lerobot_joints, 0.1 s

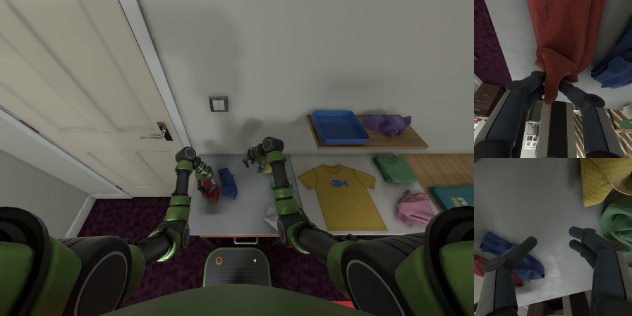R joints -7 15 91 35 -86 121, 576 -94 888, 0 0 -100, -34 -94 0, 50, tips 0 -34 145, 12 33 147, -12 33 147. L joints 2 11 87 45 -112 119, 448 160 853, -45 -4 -89, 15 -99 -3, 0, tips 0 9 145, 12 -5 147, -12 -6 146. Torso joints 662. Base. Head 0 55. Camera 106 0 1657, 57 0 -82, 0 -100 0
{"right_j1.pos": -7.3, "right_j2.pos": 15.4, "right_j3.pos": 90.9, "right_j4.pos": 35.0, "right_j5.pos": -86.3, "right_j6.pos": 121.1, "right_grip.pos": 40, "right_thumb_x.pos": 0.0, "right_thumb_y.pos": -34.1, "right_thumb_z.pos": 145.3, "right_index_x.pos": 11.5, "right_index_y.pos": 32.8, "right_index_z.pos": 146.7, "right_middle_x.pos": -11.5, "right_middle_y.pos": 33.0, "right_middle_z.pos": 146.8, "left_j1.pos": 2.3, "left_j2.pos": 11.4, "left_j3.pos": 86.9, "left_j4.pos": 45.0, "left_j5.pos": -111.7, "left_j6.pos": 118.8, "left_grip.pos": 0, "left_thumb_x.pos": 0.0, "left_thumb_y.pos": 9.3, "left_thumb_z.pos": 144.7, "left_index_x.pos": 11.5, "left_index_y.pos": -5.3, "left_index_z.pos": 146.7, "left_middle_x.pos": -11.5, "left_middle_y.pos": -5.9, "left_middle_z.pos": 146.4, "t1.pos": 662.3, "forward.pos": 0.0, "left.pos": 0.0, "turn_left.pos": 0.0, "pan.pos": -0.1, "tilt.pos": 55.0}

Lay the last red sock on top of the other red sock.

{"right_j1.pos": -7.3, "right_j2.pos": 15.4, "right_j3.pos": 90.9, "right_j4.pos": 35.0, "right_j5.pos": -86.4, "right_j6.pos": 121.1, "right_grip.pos": 40, "right_thumb_x.pos": 0.0, "right_thumb_y.pos": -33.4, "right_thumb_z.pos": 145.7, "right_index_x.pos": 11.5, "right_index_y.pos": 32.3, "right_index_z.pos": 146.6, "right_middle_x.pos": -11.5, "right_middle_y.pos": 32.6, "right_middle_z.pos": 146.8, "left_j1.pos": 2.6, "left_j2.pos": 17.7, "left_j3.pos": 74.3, "left_j4.pos": 46.2, "left_j5.pos": -111.8, "left_j6.pos": 118.7, "left_grip.pos": 0, "left_thumb_x.pos": 0.0, "left_thumb_y.pos": -19.9, "left_thumb_z.pos": 126.3, "left_index_x.pos": 11.5, "left_index_y.pos": 19.1, "left_index_z.pos": 133.0, "left_middle_x.pos": -11.5, "left_middle_y.pos": 17.5, "left_middle_z.pos": 133.5, "t1.pos": 662.3, "forward.pos": 0.0, "left.pos": -0.2, "turn_left.pos": 0.0, "pan.pos": -0.1, "tilt.pos": 55.0}
